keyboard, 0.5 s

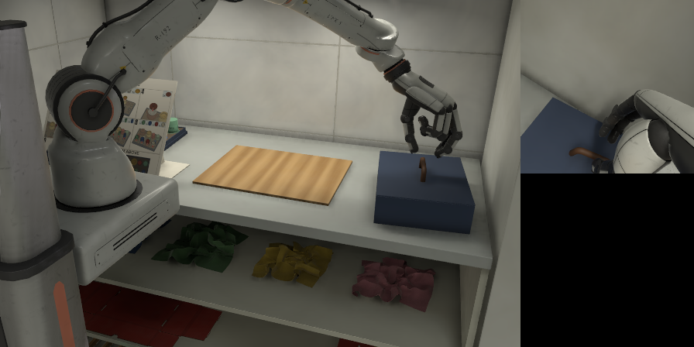R 412 432 1161, 4 100 -2, 92 -4 -39, 38, tips 22 37 177, 33 96 178, 9 96 178, -14 57 94, -30 56 85. Base. Camera 580, 0 40 92, 100 0 0

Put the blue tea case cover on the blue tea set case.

> a1 f33 s1 x9 thumb 1 2 0 index 0 -2 0 little 0 0 -2
